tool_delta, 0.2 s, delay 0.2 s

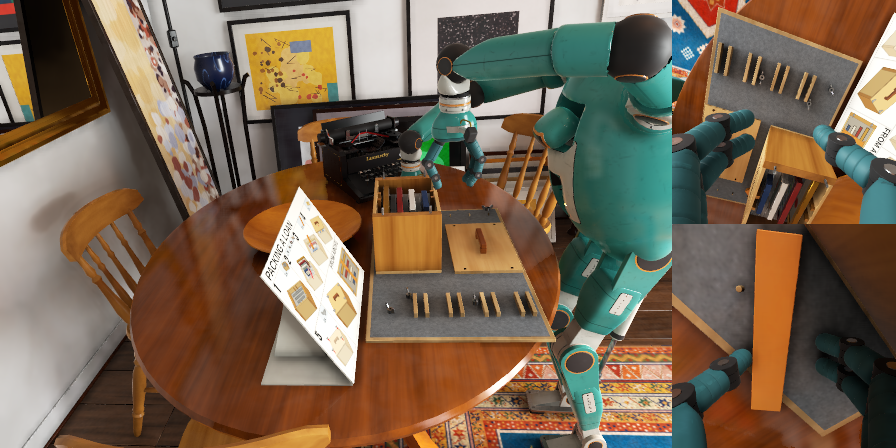R 185 707 1472, 0 100 0, -69 0 -72, 54, tips 0 -36 146, 12 34 147, -12 35 147. L 209 400 967, -1 100 0, -99 -1 -17, 49, tips 0 34 146, 12 -33 146, -12 -33 146. Base. Camera 736, -4 44 89, 100 9 0

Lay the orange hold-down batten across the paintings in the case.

R507493503500501510474t500515500i500486500m500486500 L500500500500500500501t500500500i500500500m500500500 B500500500
